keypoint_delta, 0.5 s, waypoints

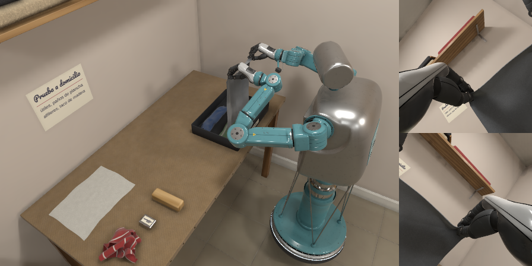R 225 775 1412, -66 62 43, -52 -79 34, 0, tips 14 38 126, 21 51 126, 3 49 125. L 111 776 1237, -66 62 43, 52 79 -34, 0, tips 16 -41 125, 23 -51 126, 4 -49 125. Base. Camera 2006, -4 68 74, 100 6 0

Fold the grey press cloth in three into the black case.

R508511494506508497504509497t502520493i499488495m501495497 L507511494507507496506508497t501484494i498510496m500504498 B500500500
